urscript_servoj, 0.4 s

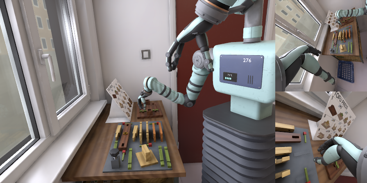R joints -1 21 30 122 47 -137 102, 297 -515 139, -1 9 -100, 19 -98 -8, 20, tips 13 23 105, 18 56 105, 3 56 106. L joints 102 68 -68 91 147 -85 4, 479 139 494, 0 0 -100, -34 94 0, 81, tips 13 10 103, 18 -89 104, 3 -90 105. Torso joints 317. Base. Camera 772 461 557, -40 -88 -27, -90 43 -8
servoj([-0.0182, 0.3620, 0.5189, 2.1238, 0.8209, -2.3910, 1.7838]) # right
rq_move(190) # right
set_thumb([0.013, 0.023, 0.105]) # right
set_index([0.018, 0.056, 0.105]) # right
set_middle([0.003, 0.056, 0.106]) # right
servoj([1.7810, 1.1831, -1.1821, 1.5897, 2.5729, -1.4857, 0.0650]) # left
rq_move(0) # left
set_thumb([0.013, 0.010, 0.103]) # left
set_index([0.018, -0.089, 0.104]) # left
set_middle([0.003, -0.090, 0.105]) # left
set_torso([0.317])
set_base([0.000, 0.000, 0.0000])

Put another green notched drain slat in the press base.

servoj([0.0704, 0.3685, 0.2046, 2.0957, 0.7397, -2.2807, 1.7244]) # right
rq_move(192) # right
set_middle([0.003, 0.055, 0.105]) # right
servoj([1.7795, 1.1838, -1.1818, 1.5914, 2.5720, -1.4839, 0.0643]) # left
set_base([0.000, 0.000, 0.0004])
